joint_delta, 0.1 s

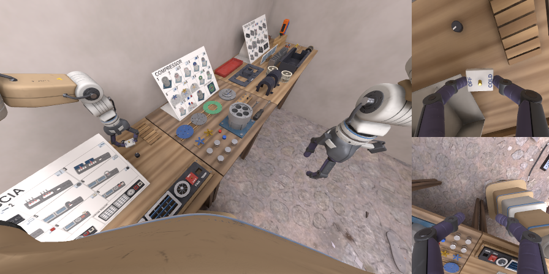R joints 123 48 -119 133 -73 13 3, 298 -302 250, 0 0 -100, -98 21 0, 50, tips 0 -34 146, 0 33 146. L joints 92 43 -122 77 -60 8 -109, 426 402 93, 0 0 -100, 58 -82 0, 38, tips 0 27 146, 0 -28 146. Torso joints 607. Base. Camera 91 6 647, 58 5 -81, 8 -100 0

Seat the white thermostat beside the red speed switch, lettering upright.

R502502501503499501501501t500500500i500500500 L514454492586507469500485t500483494i500525491
